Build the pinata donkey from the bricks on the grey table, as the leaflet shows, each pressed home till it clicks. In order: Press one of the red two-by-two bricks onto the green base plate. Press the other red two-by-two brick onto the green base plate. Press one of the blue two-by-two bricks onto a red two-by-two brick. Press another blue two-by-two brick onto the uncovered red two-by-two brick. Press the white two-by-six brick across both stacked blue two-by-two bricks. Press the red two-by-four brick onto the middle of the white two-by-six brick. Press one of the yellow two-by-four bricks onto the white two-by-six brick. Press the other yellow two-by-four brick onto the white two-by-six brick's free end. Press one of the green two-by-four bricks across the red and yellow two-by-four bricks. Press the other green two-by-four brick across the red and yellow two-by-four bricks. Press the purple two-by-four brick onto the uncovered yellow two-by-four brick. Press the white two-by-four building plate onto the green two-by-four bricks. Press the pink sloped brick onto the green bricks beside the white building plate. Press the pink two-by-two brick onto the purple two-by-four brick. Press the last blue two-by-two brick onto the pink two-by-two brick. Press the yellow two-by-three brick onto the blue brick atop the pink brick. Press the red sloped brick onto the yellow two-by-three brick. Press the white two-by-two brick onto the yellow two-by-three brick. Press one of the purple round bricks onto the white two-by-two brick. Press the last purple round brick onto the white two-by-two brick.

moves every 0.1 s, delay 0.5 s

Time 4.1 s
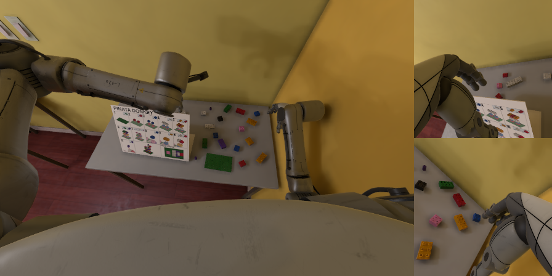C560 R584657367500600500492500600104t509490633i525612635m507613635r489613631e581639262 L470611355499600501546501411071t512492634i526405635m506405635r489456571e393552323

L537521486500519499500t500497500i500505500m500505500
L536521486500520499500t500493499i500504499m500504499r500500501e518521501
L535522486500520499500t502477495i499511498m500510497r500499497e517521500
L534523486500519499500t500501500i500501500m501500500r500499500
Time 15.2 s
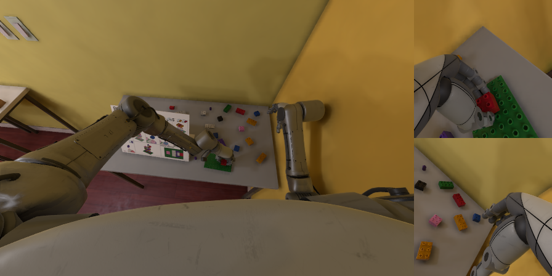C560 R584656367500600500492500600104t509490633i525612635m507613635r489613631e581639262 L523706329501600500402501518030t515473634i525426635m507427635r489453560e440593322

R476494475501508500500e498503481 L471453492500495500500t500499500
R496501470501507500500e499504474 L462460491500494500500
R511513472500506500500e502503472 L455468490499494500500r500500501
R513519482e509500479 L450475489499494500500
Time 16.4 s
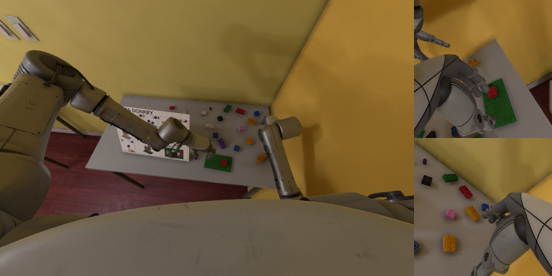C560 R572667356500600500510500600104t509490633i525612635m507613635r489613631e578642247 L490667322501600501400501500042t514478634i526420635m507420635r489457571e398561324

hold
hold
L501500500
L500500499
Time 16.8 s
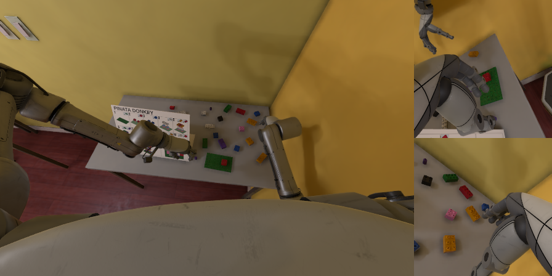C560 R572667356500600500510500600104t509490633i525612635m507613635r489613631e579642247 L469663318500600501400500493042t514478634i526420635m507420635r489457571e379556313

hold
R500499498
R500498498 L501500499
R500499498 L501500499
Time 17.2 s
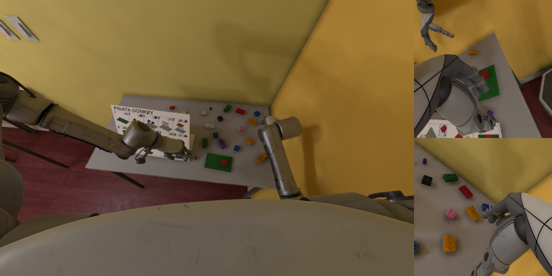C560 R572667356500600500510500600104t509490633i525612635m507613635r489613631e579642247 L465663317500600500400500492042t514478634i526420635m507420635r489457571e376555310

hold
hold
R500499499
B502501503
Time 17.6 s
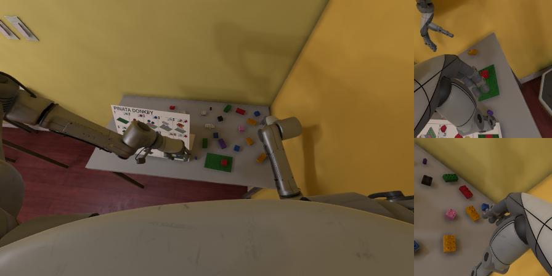C560 R572667356500600500510500600104t509490633i525612635m507613635r489613631e579642247 L465663317500600500400500493042t514478634i526420635m507420635r489457571e376555310

B508506513
B516513528
B525519542
B532525554
B537530564
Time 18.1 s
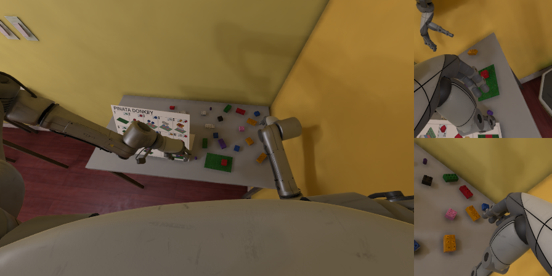C560 R572667355500600500510500600104t509490633i525612635m507613635r489613631e578642247 L465663317500600500400500493042t514478634i526420635m507420635r489457571e376556310

B539533570
B541534574
B541535574
B540533570
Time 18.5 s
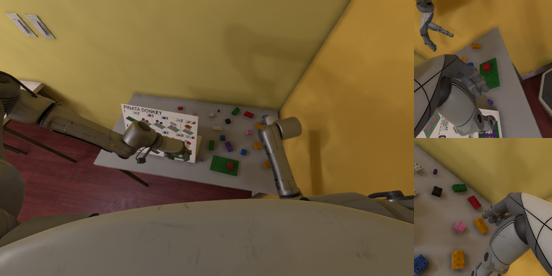C560 R571667356499600500510500600104t509490633i525612635m507613635r489613631e576642249 L464663318500600500400500493042t514478634i526420635m507420635r489457571e374556312

B536530563
B531525555
B524519542
B516512528
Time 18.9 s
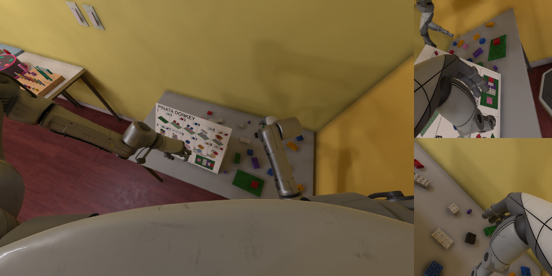C560 R572667355500600500510500600104t509490633i525612635m507613635r489613631e578642246 L465663317500600500400500492042t514478634i526420635m507420635r489457571e376555309

B507506513
hold
hold
hold
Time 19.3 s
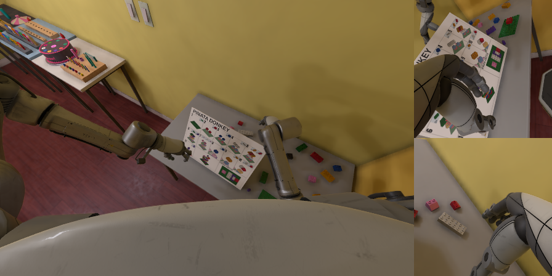C560 R572667354500600500510500600104t509490633i525612635m507613635r489613631e579642246 L466664316501600500400500493042t514478634i526420635m507420635r489457571e377555309

hold
hold
hold
hold
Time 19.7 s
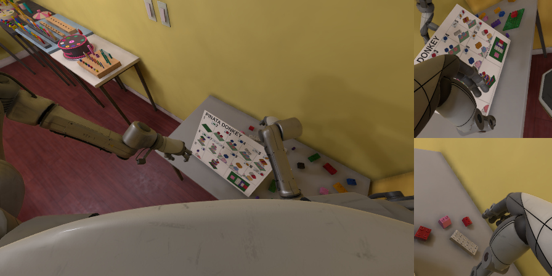C560 R573666355500600500510500600104t509490633i525612635m507613635r489613631e579642246 L466663316500600500400500493042t514478634i526420635m507420635r489457571e377556310

hold
hold
hold
hold
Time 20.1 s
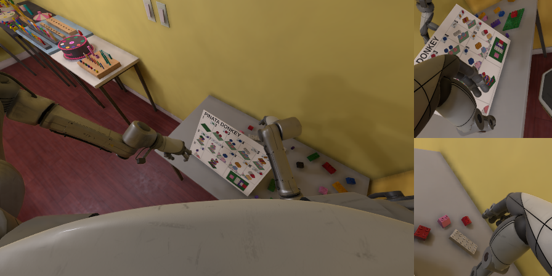C560 R572667355500600500510500600104t509490633i525612635m507613635r489613631e578642247 L465663317500600500400500493042t514478634i526420635m507420635r489457571e376556310

Rr500495501
Rr499471498
Ri501500500r499437474
Rr501438447
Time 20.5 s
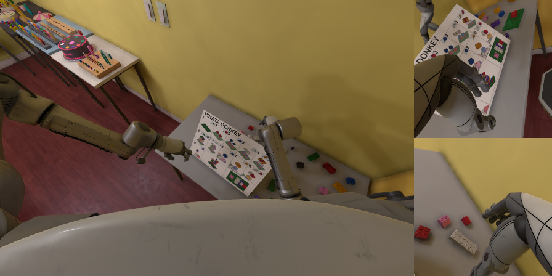C560 R572667355500600500510500600104t509490633i525612635m507613635r489613631e578642247 L465663317500600500400500493042t514478634i526420635m507420635r489457571e376556310

Rr505465447
Rr503491469
Rr499499488
Rr500499494
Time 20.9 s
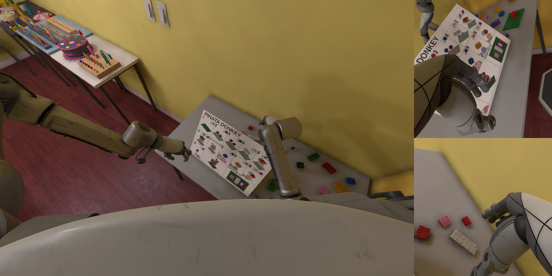C560 R572667355500600500510500600104t509490633i525612635m507613635r488604632e579642247 L465663317500600500400500493042t514478634i526420635m507420635r489457571e376556310

Re508498502
Re526493502
Re542488504
R501499499e548484506
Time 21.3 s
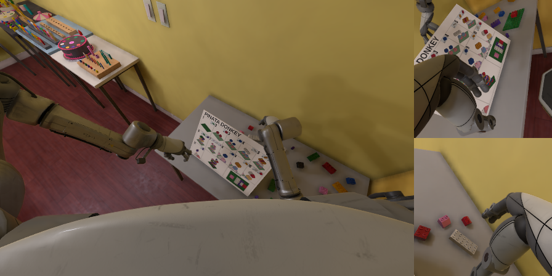C560 R572667355500600500510500600104t509490633i526612635m507613635r490544577e578642247 L465663317500600500400500493042t514478634i526420635m507420635r489457571e376556310

Re547481508
Re545478511
Re543475513
Re541473515
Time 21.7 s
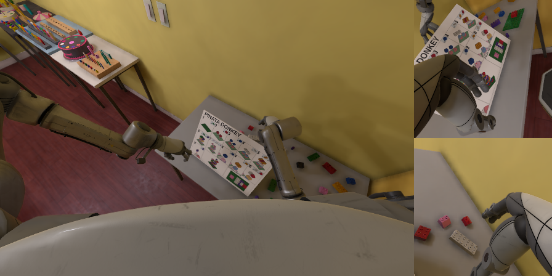C560 R572667355500600500510500600104t509490633i526612635m507613635r490543571e583641247 L465663317500600500400500493042t514478634i526420635m507420635r489457571e376556310

Re530479512
hold
hold
R496500501500496500500t500503501i500499500m500499500
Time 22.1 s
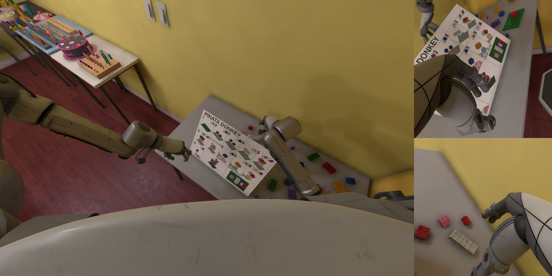C560 R572667355501600500510500600104t509490633i526612635m507613635r490543571e603633250 L465663317500600500400500493042t514478634i526420635m507420635r489457571e376555310

R492502503500492500500t501506501i500495501m500496500
R488504505500488500500t501509501i500492501m500492500
R486505506500485501500t502510500i500490500m500490500
R486504507500482501500t502509500i500490500m500489500
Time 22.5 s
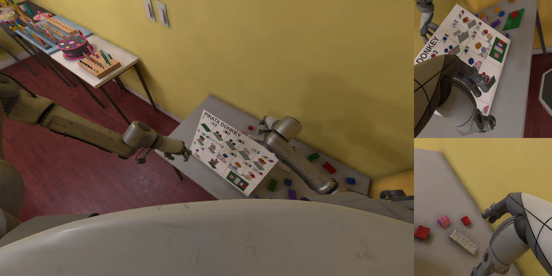C560 R572667355500600500510500600104t509490633i526612635m507613635r490543571e615625254 L465663317500600500400500493042t514478634i526420635m507420635r489457571e375555310

R488504506500481500500t501509499i500491499m500489500
R488505505500481500500t502509500i500491500m500489500
R488505505500481500500t502510500i500490500m500489500
R489505506501481501500t502511500i500489500m500489500
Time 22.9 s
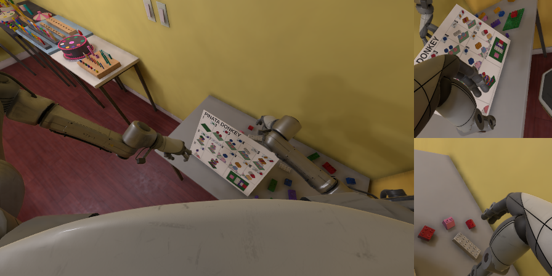C560 R569668357500600500499500600096t510496634i526607636m506609635r490543571e616624256 L465663317500600500400500493042t514478634i526420635m507420635r489457571e376555310

R489505505500481501500t502510500i500489500m500489500
R490506504500481501500t500508499i500496499m500496499r500501499
R490505504500481501500t500498500i500499500m500499500r500501500
R491506504500481500500t500499500i500498500m500498500
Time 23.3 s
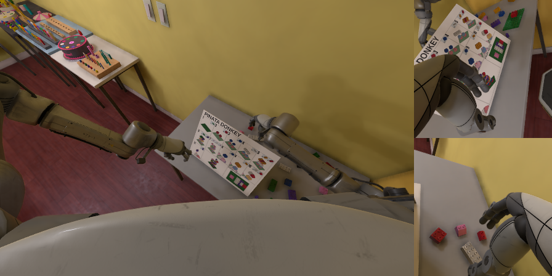C560 R563670360500600499473501596071t512508634i526595635m506595635r490543571e620619262 L465663317500600500400500493042t514478634i526420635m507420635r489457571e376555310

R492506504500481500500t500502500i500498500m500499500
R492507504500482501500t501519497i499491499m500492498r500500498
R492507504500482501500t500501500i500499500m500499500r500499500e501480528
R492508503500481500500t500501500i500499500m500499500
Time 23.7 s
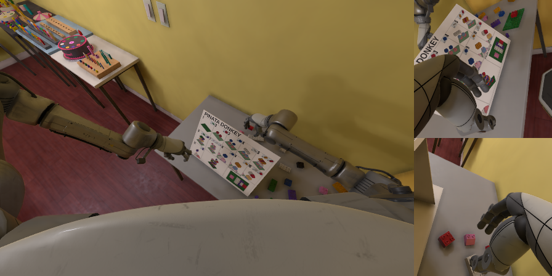C560 R558673362500600500447500585047t514520634i526582635m506582635r490543571e624613270 L465663317500600500400500493042t514478634i526420635m507420635r489457571e376555310

R494509503500481500500t499492501i500504500m500503501
R494510502500482500500
R494510502500482500500
R494511502500481500500i500500501
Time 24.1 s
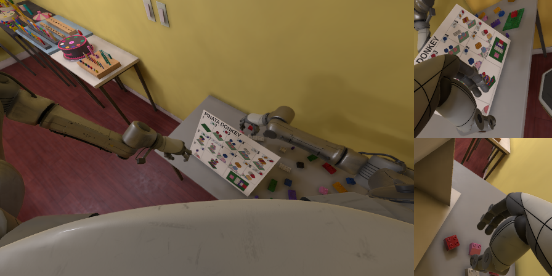C560 R555677364500600500426500567041t514523633i525580635m506580635r490544571e626605280 L465663317500600500400500493042t514478634i526420635m507420635r489457571e376555310

R495511502500481500500
R496512502500481500500
R496514501500481500500
R496515500500482500500
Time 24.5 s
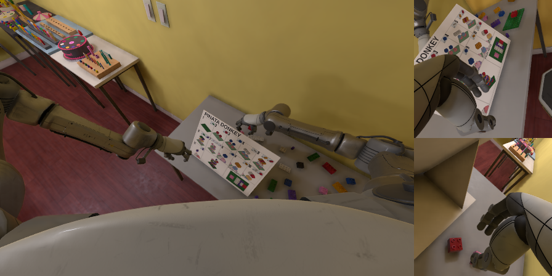C560 R552681366500600500410500544042t514522634i525580635m506580635r490543571e625599291 L465663317500600500400500493042t514478634i526420635m507420635r489457571e376556310

R497515499500483500500
R498513500500486500500
R499510500500490500500
R500505499500495500500
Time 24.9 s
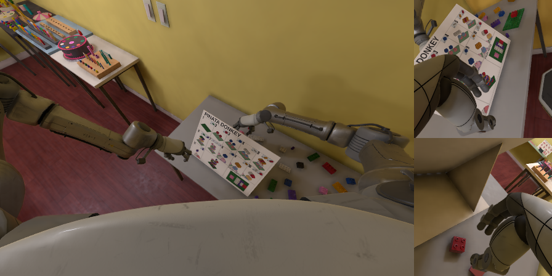C560 R550687367500600500402500517044t514521634i525580636m506581635r490543571e619597300 L465663317500600500400500493042t514478634i526420635m507420635r489457571e376556310

hold
R501499499500500499500
hold
R499499498
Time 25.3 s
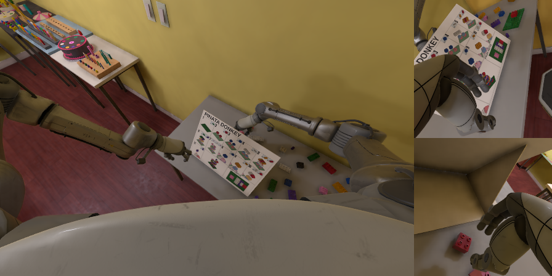C560 R549693367499600500400500493043t514521634i525580636m506581635r490543571e611600305 L465663317500600500400500493042t514478634i526420635m507420635r489457571e376556310

R497502496
R494506493
R493511492
R494514493
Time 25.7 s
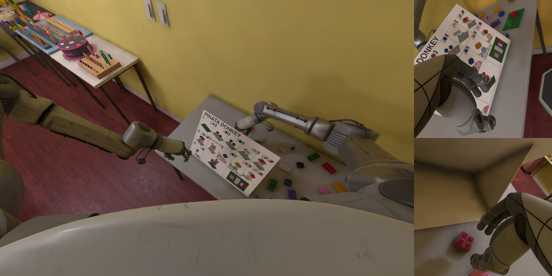C560 R549695367500600500401500488043t514521634i525580636m506581635r490543571e609601306 L465663317500600500400500493042t514478634i526420635m507420635r489457571e376556310

R496517495
R498518496
R499515498
R499510499
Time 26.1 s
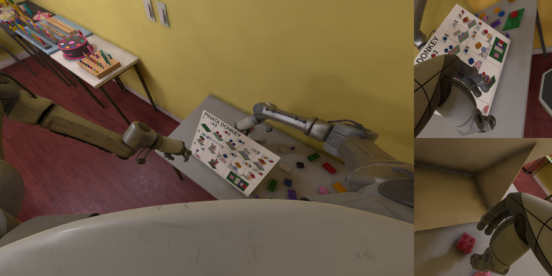C560 R548696366500600500401500488043t514521634i525580636m506581635r490543571e609602306 L465663317500600500400500493042t514478634i526420635m507420635r489457571e376556310

R500505499
hold
R500499499
hold
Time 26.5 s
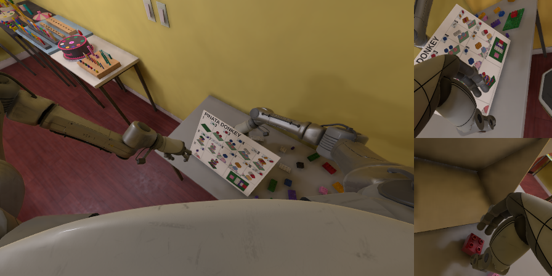C560 R546704364500600500401500488043t514521634i525580636m506581635r490543571e605606305 L465663317500600500400500493042t514478634i526420635m507420635r489457571e376556310

Rt500501500i500497499m500499500
R500500499t501504501i500493500m500495501
R499501499t501507501i500491500m500492501
Rt502510501i500490500m500490500
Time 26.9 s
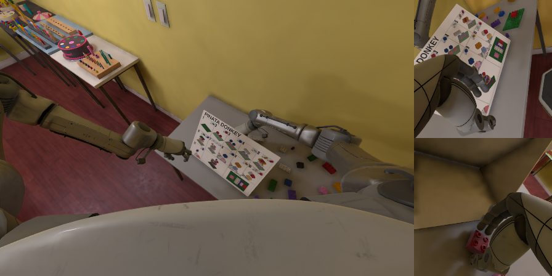C560 R546707364500600500401500488043t514521634i525580636m506581635r490543571e602608305 L465663317500600500400500493042t514478634i526420635m507420635r489457571e376556310

R500499499t501506500i500495500m500494500
Rt500501499i500498499
Rt501515496i499492498m500493497r500501499
Rt503530490i498485495m500487494r500500497
Rt505540483i497480493m499482491
R500497499t504539484r500500497e499497505
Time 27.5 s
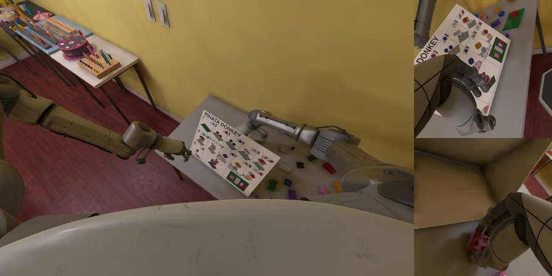C560 R546708364500600500401500488030t515527635i525572636m506573636r490543571e602608305 L465663317500600500400500493042t514478634i526420635m507420635r489457571e376556310

R500488499t504539484i497479493m499482492r500500497
R501476499t504538484r500500497
R509467494t504538484r500500497
R520462488500499500500t504536486i498480493m500483493r500501497
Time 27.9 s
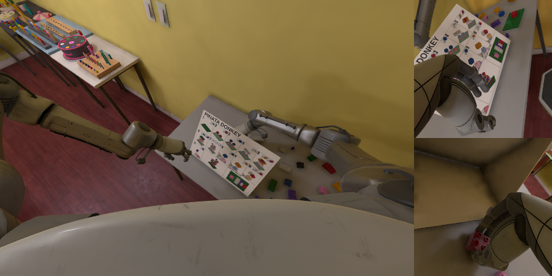C560 R546708364500600500401500488027t515528634i525570635m507571635r490544570e602608305 L465663317500600500400500493042t514478634i526420635m507420635r489457571e376556310

R532467480500498500500t503535486i498481493m500484493r500501497
R540476473499496501500t503533488r500501497
R544485468499494501500t503531489i498483494m499485494e532480478
R544490466499492500500t503531489m499486494r499501498e529481478
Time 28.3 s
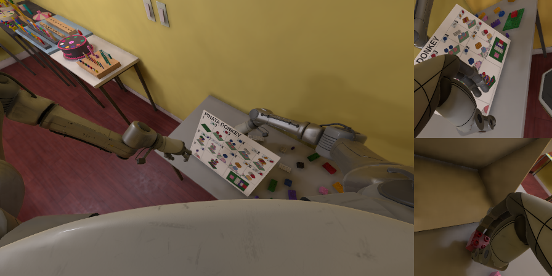C560 R546703364500600500401500488025t515529634i525571636m506571635r490543566e606605305 L465663317500600500400500493042t514478634i526420635m507420635r489457571e376555309

R543493463499491500500t502530490i499484495r499502499e526483477
R541495461499490500500t502530490e523484476
R538497459500489500500t502529490e520485477
R535499456499489500500t502529490i497485495m499487495e518486477
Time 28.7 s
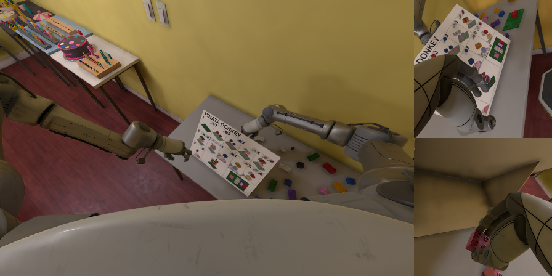C560 R558689357500600501401500485026t515529634i525570636m507571635r490544562e621596298 L465663317500600500400500493042t514478634i526420635m507420635r489457571e376556310

R532501453499489500500t502529490e517486477
R528502451499488500500t503530490e515486478
R523503449500488500500t503531489i498484495m499486494e513488479
R518504448500488500500t503532488
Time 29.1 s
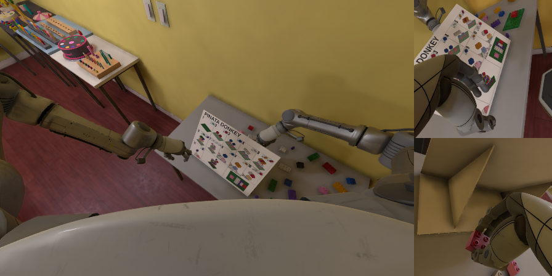C560 R576686342500600500404500473026t515529634i526570636m507571635r489546560e634588288 L465663317500600500400500492042t514478634i526420635m507420635r489457571e375555310

R512506446499488500500t503532488
R507506445499488500500t503532488
R501507445500489500500t503531488
R494509445500489500500t503531489
